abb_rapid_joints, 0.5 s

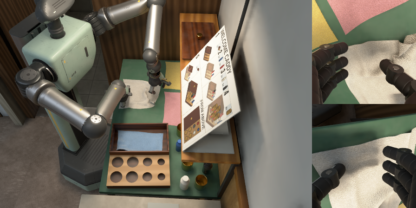R joints 83 12 -106 119 -48 -9 77, 277 135 836, -21 46 -86, -34 79 51, 55, tips 0 -37 144, 23 36 146, 0 36 147, -23 35 147. L joints 119 31 -134 121 -67 7 -107, 437 248 885, -3 22 -97, -14 -97 -21, 47, tips 0 33 145, 23 -32 147, 0 -32 147, -23 -31 146. Torso joints 703. Base. Camera 908 -696 2065, -28 55 -78, 89 45 0
T_ROB_R: MoveAbsJ [82.7,11.5,-105.6,118.8,-47.7,-9.1,77.1], vmax, fine, tool0;
T_ROB_R: g_MoveTo 55.0;
T_ROB_R: Set_thumb [0.0,-37.2,144.5];
T_ROB_R: Set_index [23.0,35.6,146.4];
T_ROB_R: Set_middle [0.0,35.5,146.7];
T_ROB_R: Set_ring [-23.0,35.4,146.7];
T_ROB_L: MoveAbsJ [118.9,30.9,-134.1,121.0,-67.1,7.5,-106.9], vmax, fine, tool0;
T_ROB_L: g_MoveTo 46.7;
T_ROB_L: Set_thumb [0.0,32.8,144.7];
T_ROB_L: Set_index [23.0,-31.6,146.6];
T_ROB_L: Set_middle [0.0,-31.5,146.6];
T_ROB_L: Set_ring [-23.0,-31.3,146.4];
Set_torso [702.9];
Set_base [0.0,0.0,0.0];

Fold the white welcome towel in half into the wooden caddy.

T_ROB_R: MoveAbsJ [82.3,11.7,-105.8,118.7,-47.5,-9.1,76.9], vmax, fine, tool0;
T_ROB_R: g_MoveTo 59.8;
T_ROB_R: Set_thumb [0.0,-41.1,145.4];
T_ROB_R: Set_index [23.0,35.5,146.0];
T_ROB_R: Set_middle [0.0,35.4,146.4];
T_ROB_R: Set_ring [-23.0,36.1,146.7];
T_ROB_L: MoveAbsJ [117.0,32.5,-130.8,120.6,-67.9,6.5,-111.1], vmax, fine, tool0;
T_ROB_L: g_MoveTo 47.4;
T_ROB_L: Set_thumb [0.0,32.8,144.8];
T_ROB_L: Set_index [23.0,-31.4,146.6];
T_ROB_L: Set_middle [0.0,-31.1,146.8];
T_ROB_L: Set_ring [-23.0,-31.6,146.5];
